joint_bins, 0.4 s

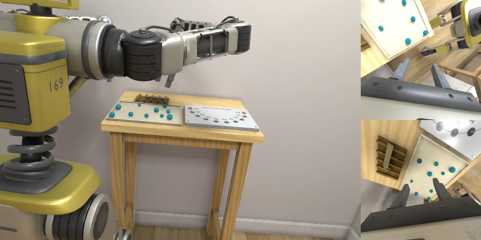R joints 103 47 -100 92 -67 85 -94, 462 -195 115, -11 23 -97, -69 -71 -9, 61. L joints 91 18 -86 75 -62 102 -62, 417 34 116, -46 -13 -88, -76 56 31, 57. Torso joints 372. Base. Camera -505 -369 358, 92 9 -38, 13 -99 9

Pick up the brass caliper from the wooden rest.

115 115 128 96 134 117 150 113 120 121 128 105 145 122 170 102 128 128 128 128
